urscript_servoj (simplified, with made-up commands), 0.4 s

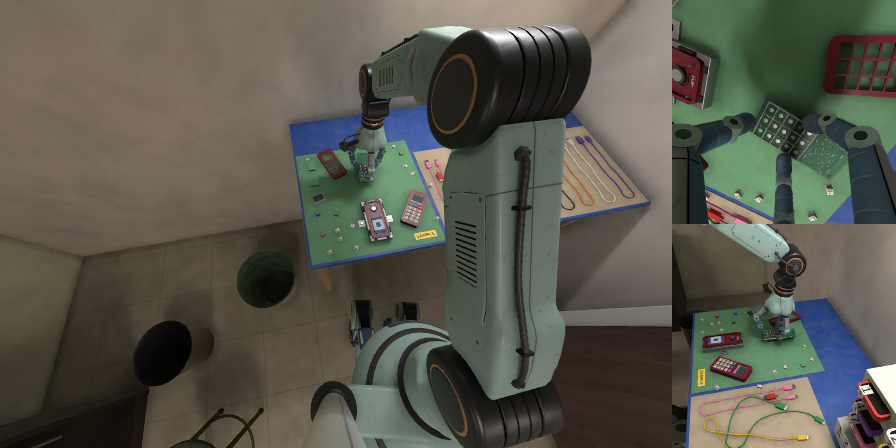R joints -14 37 81 -1 63 9, 495 138 38, -19 -2 -98, 98 9 -20, 52, tips 0 -40 143, 27 15 147, -27 15 146. Torso joints 217. Base. Camera 36 213 619, 41 2 -91, 5 -100 0
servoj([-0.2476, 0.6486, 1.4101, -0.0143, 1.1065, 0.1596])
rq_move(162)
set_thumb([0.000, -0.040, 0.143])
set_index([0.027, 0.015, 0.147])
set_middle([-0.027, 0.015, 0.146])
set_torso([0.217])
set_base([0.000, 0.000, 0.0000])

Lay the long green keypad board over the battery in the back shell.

servoj([-0.2724, 0.3876, 1.8730, -0.0333, 0.9101, 0.1190])
rq_move(189)
set_index([0.022, 0.014, 0.145])
set_middle([-0.022, 0.015, 0.145])
